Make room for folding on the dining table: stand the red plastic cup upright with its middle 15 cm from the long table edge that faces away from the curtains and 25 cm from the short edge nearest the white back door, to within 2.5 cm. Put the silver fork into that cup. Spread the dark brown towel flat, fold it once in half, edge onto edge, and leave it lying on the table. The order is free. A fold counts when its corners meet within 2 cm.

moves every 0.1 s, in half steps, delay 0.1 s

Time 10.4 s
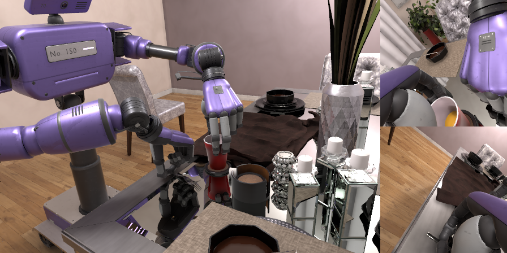C522 R469643482500600500563500577000t529567695i533592697m511576626r483570612l463569601e334576427 L515617487500600500483500599079t526472717i542367719m511366719r483429610l463430599e501555642

Rm500500494r500501495l501501496 Lr500499495l500499496
R497500501m500500495r500501495l500501496 Lr500499495l500499496
Ri500497499m500501496r500501496l500501497 L499504502
Rr499502497l500501498 Lr499499495l500499496
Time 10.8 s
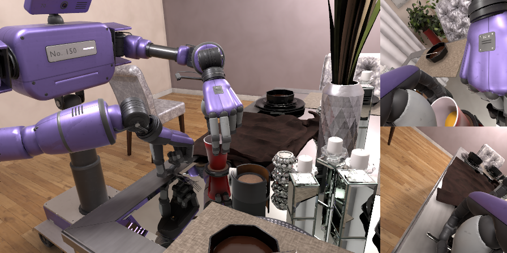C522 R469643481500600500563500577000t529567696i532592697m511576618r483571605l462571595e334576427 L515618487500600500483500599078t527471717i542368719m511366719r483428603l462429593e501555642

L496502502
Lt501493500r499498497l500499497
hold
Li499503500r500497499
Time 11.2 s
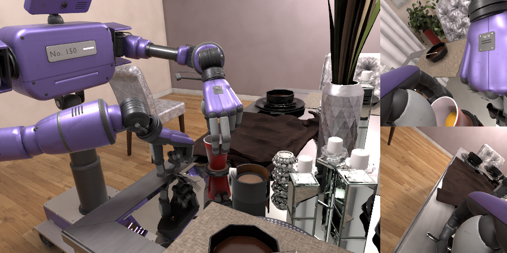C522 R469643482500600500563500577000t529567696i532592698m511577617r482572604l462571594e334576427 L515618487500600500483500599078t527471718i542368719m511366719r482427599l461427589e501555642

hold
hold
R500490500
R498480499
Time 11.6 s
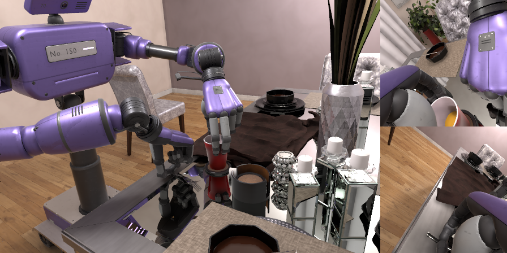C522 R469643481500600500563500577000t529567696i532592698m511577617r482572604l462571594e334576427 L515618487500600500483500599078t527471718i541368719m511366719r483425598l462427589e501555642

R497470498
R494464494
R490450482
R485434472
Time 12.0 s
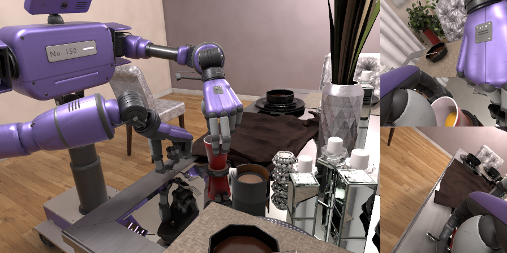C522 R469637480500600500563500577000t529567696i532592698m511577617r482572604l462571594e334574426 L515618487500600500483500599077t527471718i541368719m511366719r483425598l462427589e501555642

R481418462
R478410456502502501500e503460488
R475408449507506504500e498460487 L499502502
R474412444513510506500e497470489 L499498502
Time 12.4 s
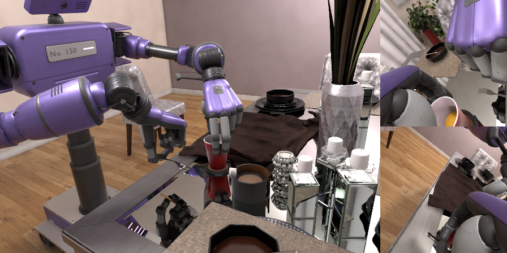C522 R464617470501600502565498576000t529567696i532592698m511577617r482572604l462571594e328564421 L515618487500600500483500599077t527471718i541368719m511366719r483425598l462427589e501555642

R472426438521514508500e493486493 L497478501
R472440438527518510500e491494495 L496454500
R475452445530520509500 L488436493
R478464449529520511500 L476438485
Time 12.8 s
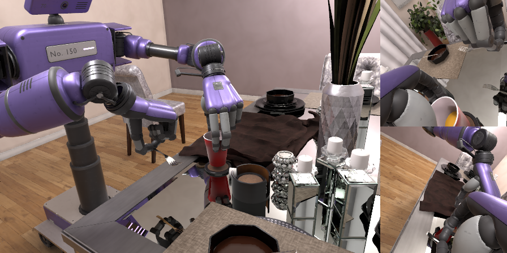C522 R459604459498598518573489567000t529567696i532592698m511577617r482572604l462571594e323562418 L515612487500600499483501599078t527471718i541367719m511366719r483425598l462427589e502554642

R480474452527520510500 L458458469
R479482454527522510500 L440478456
R478484456527522510500 L428492449e474494428
R480484457528520508500 L425494446
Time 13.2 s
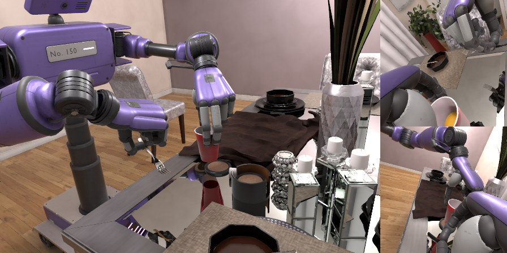C522 R454598449496591542585481550000t529567696i532592698m511577617r482572604l462571594e314564415 L503605477499600500483500599078t527471718i541367719m511366719r483425598l462427589e499549632

R480484460528520508500 L429496447
R479488461527520510500 L428498449
R480486460525520509500e496510502 L427498448
R479486459526520507500e492510502 L427496448
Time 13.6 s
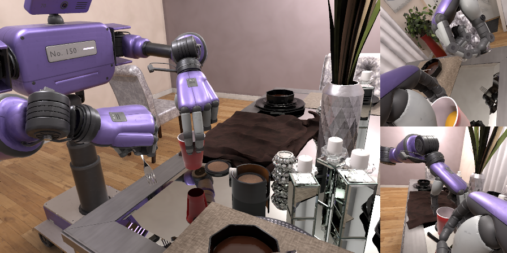C522 R450594441499580560592477531000t529567696i532592698m511577617r482572604l462571594e307567415 L488605465500600501483499598078t527471718i541367719m511366719r483425598l462427589e494548619

R478484460528522508500 L427496448
R478488460527522510500 L427496448e460504435
R477488462526520507500 L427498448e459502437
R478488463526520507500 L428498449e456504438
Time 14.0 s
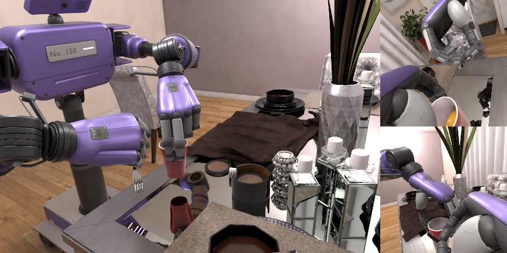C522 R446590433506565575597479511000t529567696i532592698m511577617r482572604l462571594e298570414 L472605453500600501483499599078t527471718i541368719m511366719r483425598l462427589e486546606

R478486463528520508500 L430498450e454508441
R477486462528520508500 L432502451e454510446
R475486464529520506500t499503499m500500499 L443516460e460508454
R475488464526520507500 L453530469e472494466
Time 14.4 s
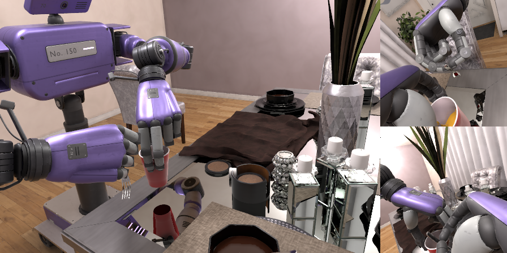C522 R443587426514550585598483494000t529567696i532592698m511577617r482572604l462571594e291572414 L460606444500600501483499599077t527471718i541368719m511366719r483425598l462427589e479545597

R477488465526518507500 L474540484e488490485
R478486467528518508500 L490544496e496502495
R476486466528520508500 L501540503e499518502
R476488466528520508500 L501532506e497528501
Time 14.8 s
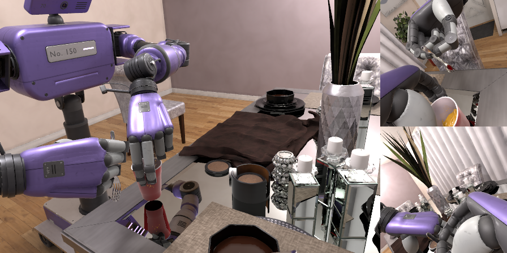C522 R439583418525533591597492476000t529567696i532592698m511577616r482572604l462571594e280574414 L455615440501600501483499599077t527471718i541368719m511366719r483425598l462427589e476541593

R474486465529520506500 L500522504e496528500
R475486468527520505500 L498516503
R475488468526520507500e480518509
R474486470528520508500e483526513 Lt500492499i500504500m499505500
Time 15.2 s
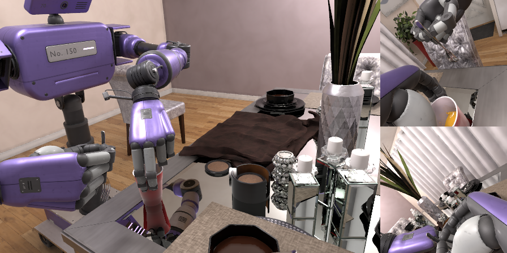C522 R435579409541513590591506458000t528567696i532592698m511577616r482572604l462571594e265576415 L455620440500600500483500599077t527471718i541368719m511366719r483425598l462427589e477544594

R474486470529520506500t501504498i501496498e484530514
R476488471527518505500e489532514
R477488472525516506500e494530513
R481488477523514505500e500530512
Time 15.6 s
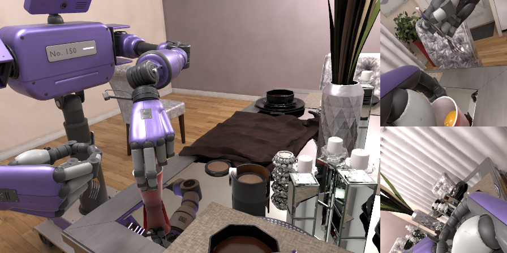C522 R431575402554498584583520448000t529567695i533592698m511577616r482572604l462571594e255579419 L455620440500600500483500599076t527470718i541369719m510367719r483425598l462427589e477544594

R484490483520512503500e505526510
R487492487513508501500m500501498r500502498l501500498e513522506
R491492492507502500500t500505499i500495498m500501496r500502497l501501497e524518503
Rm500501496r500501496l500501497e532516498
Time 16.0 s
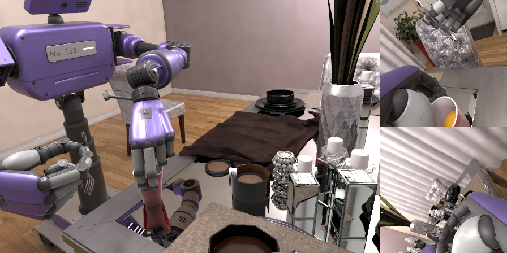C522 R429573399560491579578528444000t528567695i533592698m511578615r482573602l462571593e250580421 L455620440500600500483500599076t527470718i541369719m510367719r483425598l462427589e477544594

Rt501505498m500501497r500502496l500501497
hold
L499500502
R496498502500500500500
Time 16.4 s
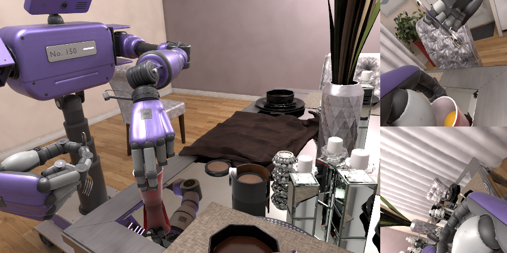C522 R429573398559490580579528445000t528568696i532592698m511579611r483575598l461573589e250581421 L455620440500600500483500599076t527470718i541369719m510367719r483425598l462427589e477544594

L498496503
hold
hold
hold
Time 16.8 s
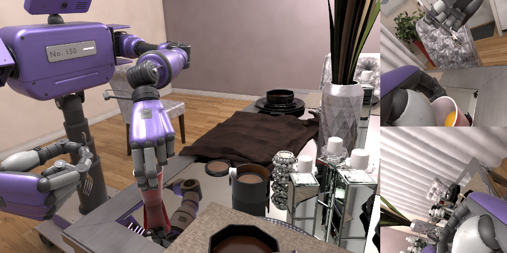C522 R429573399559490580579528445000t528568696i532592698m511579611r483575598l461573589e250581421 L455620440500600500483500599076t527470718i541369719m510367719r483425598l462427589e477544594

L497498501t499496500i500502500m500503500
Lt500499500i500501500m500501500
R497498501 L498498503t500501500i500499500m500499500l500500501
Lt500502500i500497500m500497500l500500501
